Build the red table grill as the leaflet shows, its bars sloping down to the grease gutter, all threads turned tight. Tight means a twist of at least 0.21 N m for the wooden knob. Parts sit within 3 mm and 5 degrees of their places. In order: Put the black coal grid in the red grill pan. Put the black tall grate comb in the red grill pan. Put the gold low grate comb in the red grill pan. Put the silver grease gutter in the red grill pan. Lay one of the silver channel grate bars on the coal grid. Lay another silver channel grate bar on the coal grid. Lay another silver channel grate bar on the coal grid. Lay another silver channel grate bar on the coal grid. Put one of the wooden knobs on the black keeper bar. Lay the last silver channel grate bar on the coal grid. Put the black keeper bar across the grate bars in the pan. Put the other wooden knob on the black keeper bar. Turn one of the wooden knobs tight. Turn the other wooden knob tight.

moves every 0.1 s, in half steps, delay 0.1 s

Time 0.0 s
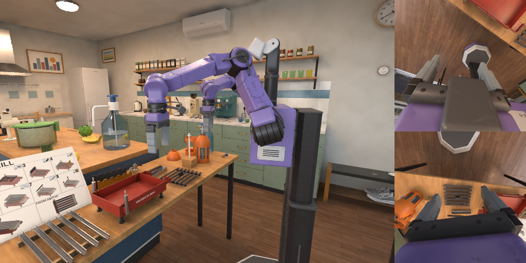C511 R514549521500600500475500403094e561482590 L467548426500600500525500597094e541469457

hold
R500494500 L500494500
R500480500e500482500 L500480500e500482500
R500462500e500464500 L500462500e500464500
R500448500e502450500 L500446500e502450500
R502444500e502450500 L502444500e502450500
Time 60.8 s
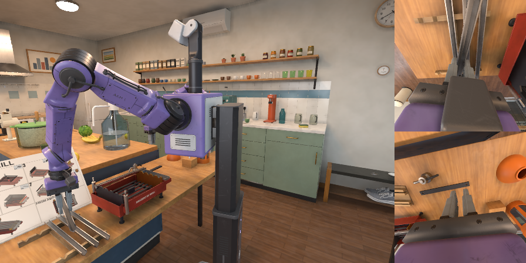C511 R417588594500600500553500585016e490492602 L382600418499600499580502560018e425478387

L552422600500556500500e524458519
L555448608498560500500e504470534
L560476616498564498500
L563502621498566498500
L561512624500568498500
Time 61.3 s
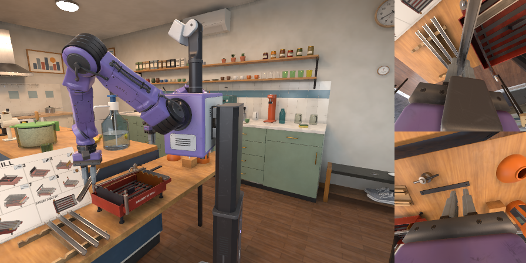C511 R417588594500600500553500585016e490492602 L396588445498600497599502512018e425472397

L563514623500568498500e460510585
L565514623500568498500e462516587
L565516619500566498500e467520593
L560518614500562498500e473524592
L545524585502546498500
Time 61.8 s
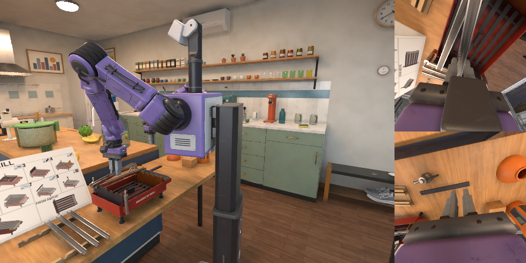C511 R417588594500600500553500585016e490492602 L409591470498600496593501464018e417475418

L527530555502530498500
L513524525
hold
hold
hold
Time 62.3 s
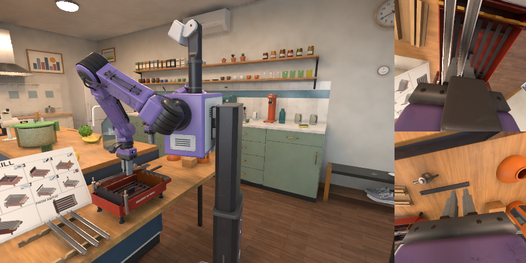C511 R417588594500600500553500585016e490492602 L414596480498600497585500448018e414478425

hold
L500508502
L500520502
L500526502
L500526500
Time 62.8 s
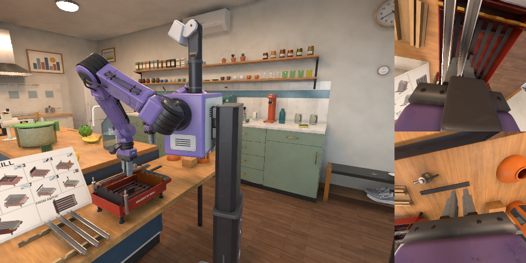C511 R417588594500600500553500585016e490492602 L414598480498600497585500448018e414480428

L500524500
L500522500
L502514500
hold
hold
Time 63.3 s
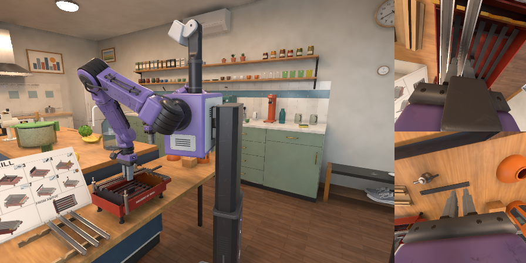C511 R417588594500600500553500585016e490492602 L414603480498600497585500447018e413482430

L500500500500500500510
hold
hold
hold
L500496500
L500472498
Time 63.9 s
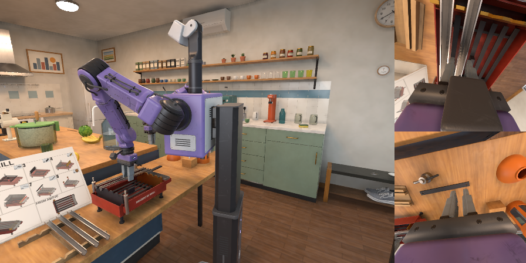C511 R417588594500600500553500585016e490492602 L414603480498600497585500447028e413482430

L497446490500496500500
L487440455500476500500e522458433
L477452414500452502500e527458410
L469476379502434502500
L465496363502424500500
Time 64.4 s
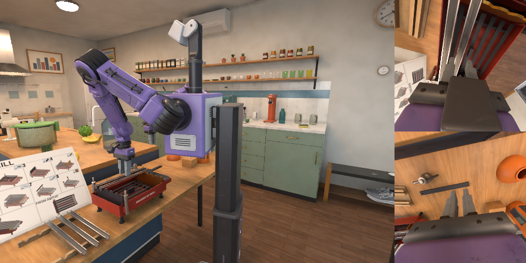C511 R417588594500600500553500585016e490492602 L411593470498600497593501464028e418473414

L465510357502422500500
L465516357502420500500e536492413
L465524359500422500500e531500422
L465534361500422500500e524510433
L463544361500424500500e516518446
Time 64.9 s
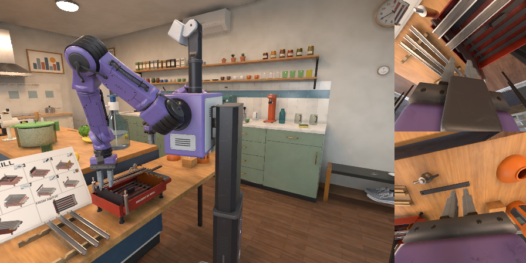C511 R417588594500600500553500585016e490492602 L403596438500600499597500526028e425472394

L463550361500426500500e510524450
L463552363498428500500e504530453
L466552371498430500500e502536453
L473544392498442500500
L480532418498456500500
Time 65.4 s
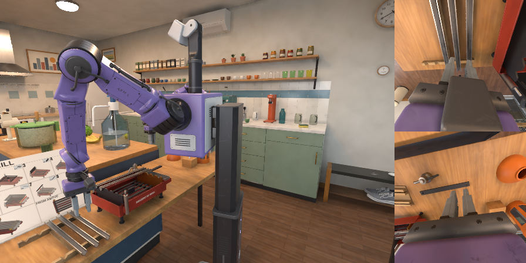C511 R417588594500600500553500585016e490492602 L395607408500600500566499575028e427480382

L488518453498476500500
L495506478
hold
hold
L500500500
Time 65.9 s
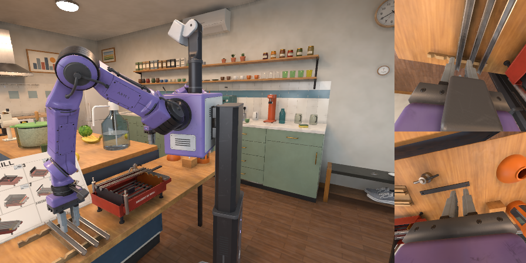C511 R417588594500600500553500585016e490492602 L393610400500600500555500584028e427481380

L496502502500498500503
L483510510
L466520522
L446532535500500502500
L433542542
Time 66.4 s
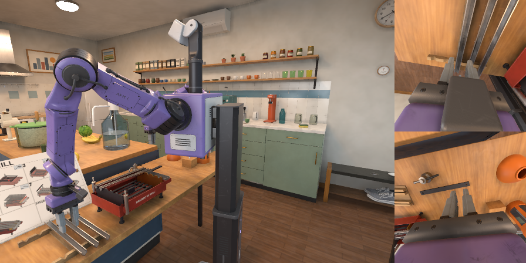C511 R417588594500600500553500585016e490492602 L389613402500600500554500584031e423485383

L440554537e451560526
L457560527e458562521
L477558513
L491546505
L498528500
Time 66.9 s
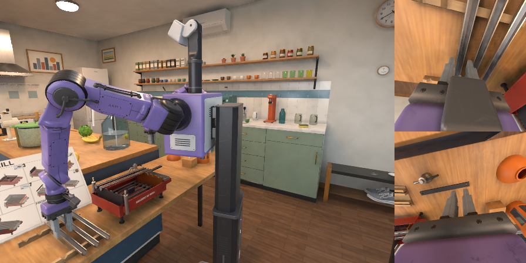C511 R417588594500600500553500585016e490492602 L378625409500600500554500584031e413498388

hold
L500502500
hold
hold
L500500500500500500470
hold
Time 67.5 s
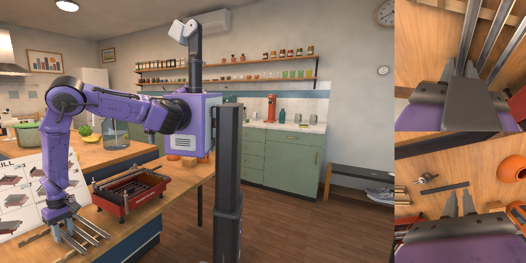C511 R417588594500600500553500585016e490492602 L378628409500600500554500584031e413499388

hold
hold
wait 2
L502472500
L502440504500504500500
L513406523500514500500
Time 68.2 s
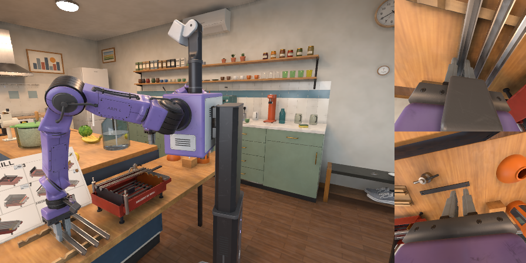C511 R417588594500600500553500585016e490492602 L378625409500600500554500584018e415495387

L530390545500528500500e545420490
L542384565498542500500e548416498
L550386577498550500500e551422502
L554390582498554498500e549430506
L557398586498558498500e547442506
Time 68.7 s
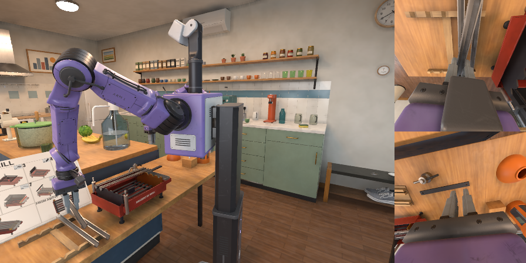C511 R417588594500600500553500585016e490492602 L386600421499600500575501566018e426477387

L562426595498564498500e526460517
L569458604498570498500
L574488614498576498500
L575506618500578498500e462498571
L577516620500580498500e456506582
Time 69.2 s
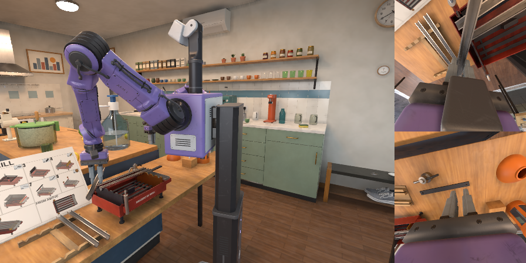C511 R417588594500600500553500585016e490492602 L401588444499600497599502517018e426470397

L579516619500578498500e457512590
L579516617500578498500e462516599
L574518612500574498500e466522601
L557526586500556498500
L537532556502536498500
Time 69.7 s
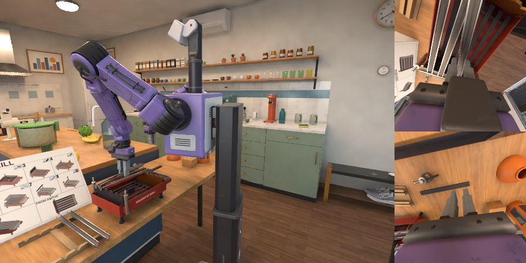C511 R417588594500600500553500585016e490492602 L420593472498600496589500454018e417474420

L519526526
L507512509502506500500
hold
hold
hold
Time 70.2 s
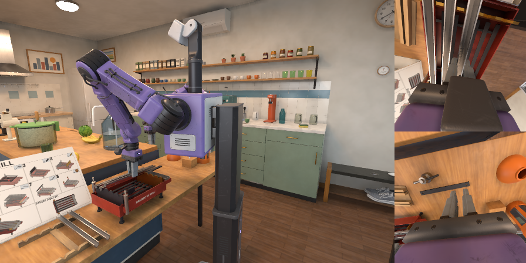C511 R417588594500600500553500585016e490492602 L422596475498600497585500448018e416476425

L500510500
L498520500
L498528498
L500526500
L502524500
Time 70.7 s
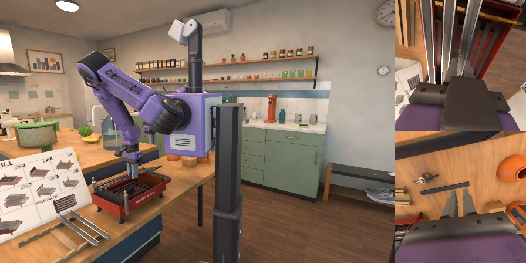C511 R417588594500600500553500585016e490492602 L422601475498600497585500448018e414478428

L500520500
L500512500
L500504500
hold
hold
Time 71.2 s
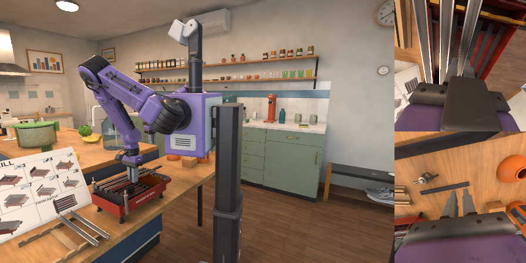C511 R417588594500600500553500585016e490492602 L422603475498600497585500447018e414480430

hold
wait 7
L500500500500500500510
hold
L500502500
hold
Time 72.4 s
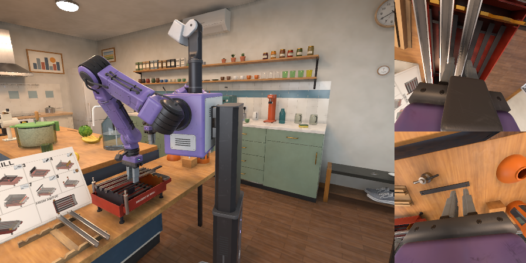C511 R417588594500600500553500585016e490492602 L422603475498600497585500447028e414480430

L500494498
L500470498
L497448490500494500500
L487440461500474500500
L475450428500452500500e532460412
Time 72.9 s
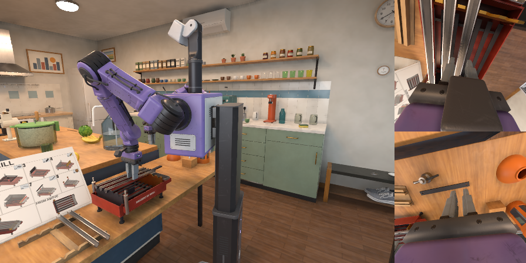C511 R417588594500600500553500585016e490492602 L421596473498600497588500452028e417474423

L466474401502436500500e531470406
L462494390502428500500e530480412
L462506384502424502500e531486422
L462510384500422502500e533490427
L460514384500422500500
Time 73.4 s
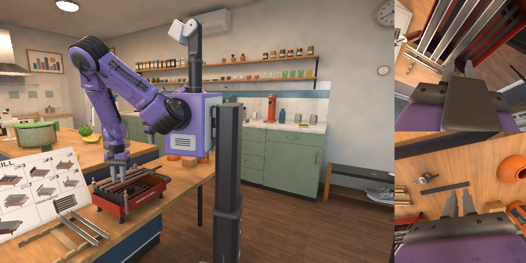C511 R417588594500600500553500585016e490492602 L412593448499600499600501507028e424469402

L460522384500424500500
L459538382500424500500
L459552382500424500500e498522466
L459562382500424500500e488532467
L462562390498428500500e486538467
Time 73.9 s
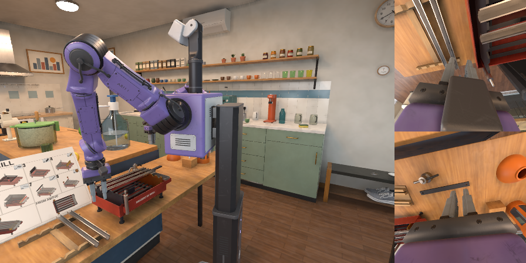C511 R417588594500600500553500585016e490492602 L402604419500600501573499568028e427473391

L469552409498442500500e487534475
L478536434498458500500e492526481
L487520463498476502500
hold
hold
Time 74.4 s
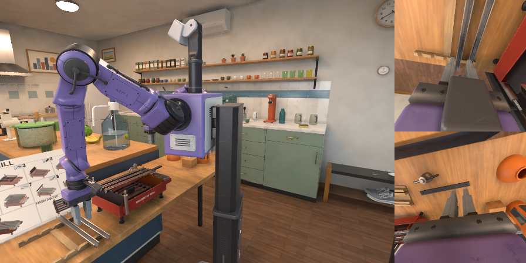C511 R417588594500600500553500585016e490492602 L398610408500600500554500584028e424479387

hold
hold
L485510510502502500503
L466520520
L444534535
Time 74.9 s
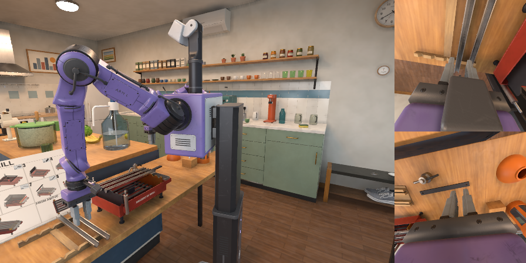C511 R417588594500600500553500585016e490492602 L396612410500600500554500584031e423481387

L433542542
L440554539
L457558527500500500500
L480556515e470552516
L493546505e479540511
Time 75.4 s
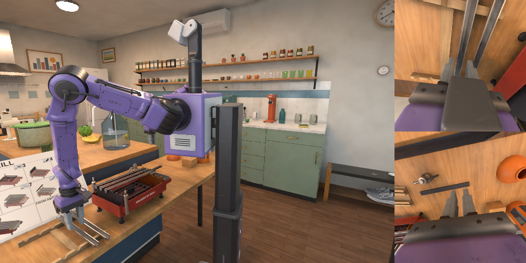C511 R417588594500600500553500585016e490492602 L384624418501600500555500584031e412494393

L500528500
L500512498
hold
L500500500
hold
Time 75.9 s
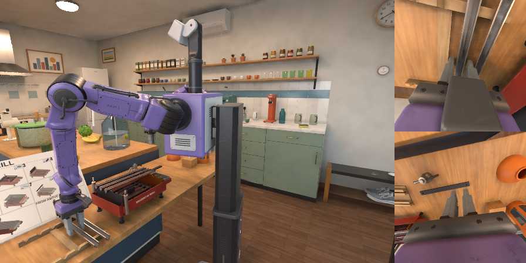C511 R417588594500600500553500585016e490492602 L384628418500600500555500584031e411497394

L500500500500500500470
hold
hold
hold
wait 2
R504480514500490500500 L500476500
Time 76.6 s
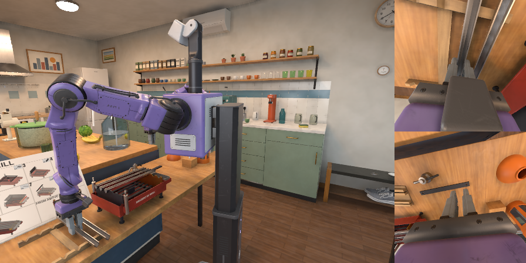C511 R417588594500600500553500585016e490492602 L384628418500600500555500584018e411497394

R508458531500480500500 L498450502
R514430551500466500500 L485418510
R522414566500456500500 L474398519
R523402574500450500500 L463386529e538448479
R522398578500448500500 L456386536e533456486
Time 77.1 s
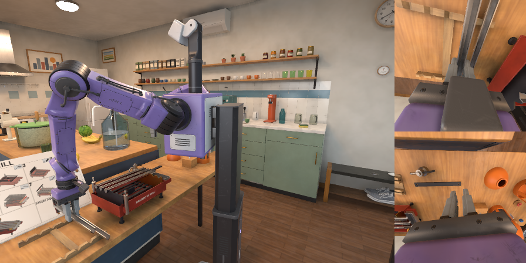C511 R421572605500600500528500596016e499488603 L380609420500600500555500584018e417486390

R521398576500448500500 L450386536e528462495
R521404572500450498500 L448388537e523464503
R517420558500458498500 L450390534e519466510
R513442545502470498500 L456396534e514470512
R507468525502484500500 L465416526e510478513
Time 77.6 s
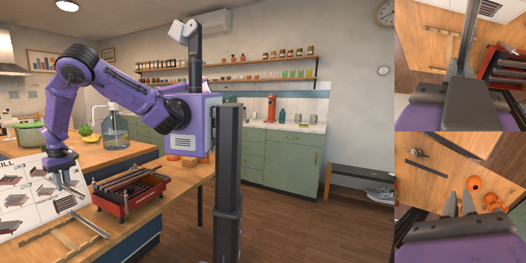C511 R425552620500600499492501600016e506484602 L369583429500600500555500584018e423477391

L474440519e505486511
R500498502500498500500 L485468510e503494508
L493486505e500498504
hold
hold
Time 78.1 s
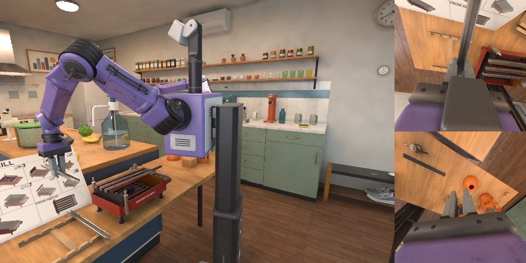C511 R425551622500600500489500599016e506484602 L365575432500600500555500584018e424475392

hold
B500500502
B500500507
B500500516
B500500525
R498498496 L500498496 B500500534
B500500541
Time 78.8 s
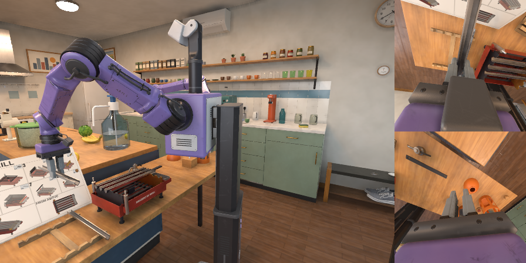C511 R418551617500600499484500599016e498484601 L368575424500600500550500587018e430475386

L502500496 B500500548
R500500498 L502500498 B500500555
B500500561
B500500567
R500498498 L502498498 B500500571
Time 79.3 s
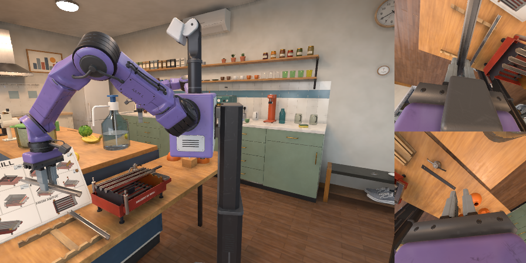C511 R391551596500600500465500594016e471483596 L380575397500600500532500595018e450475371

B500500576
B500500579
B500500582
B500500584
B500500585
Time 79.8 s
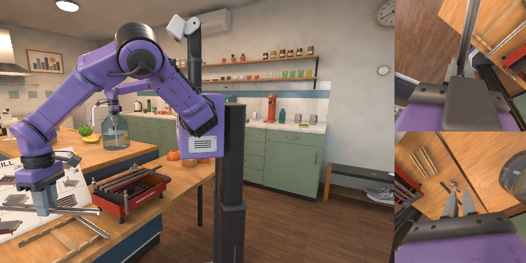C511 R361551556500600500439500580016e437483579 L408575362500600500504500600018e483475358

B500500585
B500500584
R502500500 B500500582
B500500580
B500500576
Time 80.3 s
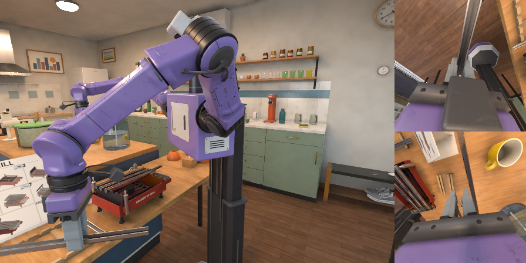C511 R343551507500600500418500557016e409483552 L447576336500600500473500596018e519475355

B500500572
B500500567
B500500562
B500500555
B500500548
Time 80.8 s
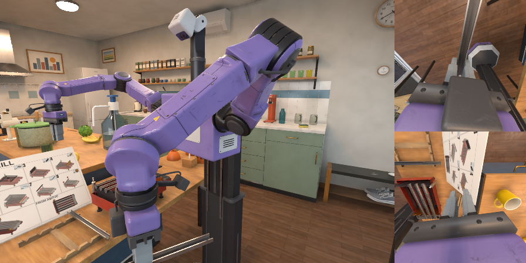C511 R341551464500600500406500535016e393483525 L484576325500600500450500586018e548475361

R498500504 L498498502 B500500540
B500500533
R498500504 B500500525
L498498500 B500500517
R498500504 L496498500
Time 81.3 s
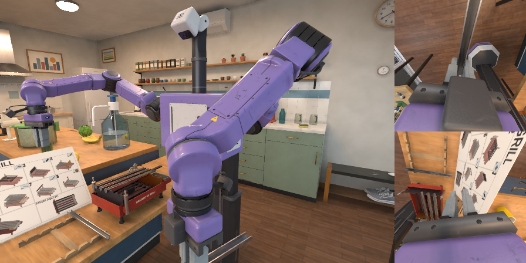C511 R343551442500600500403500522016e388483512 L503575323500600500439500579018e560475366

B496500501
B487500499
B474500500
B462500500
B452500500
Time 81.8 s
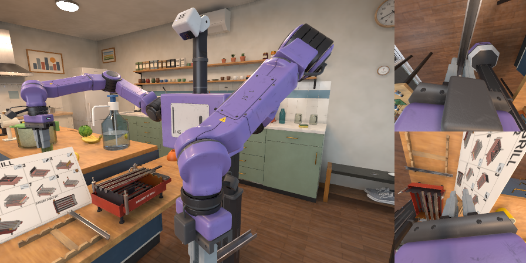C511 R347552446501600500402501522016e394484519 L507576328500600501438500579018e566475374

B444500500
B438500500
B435500500
B434500499
B436500499
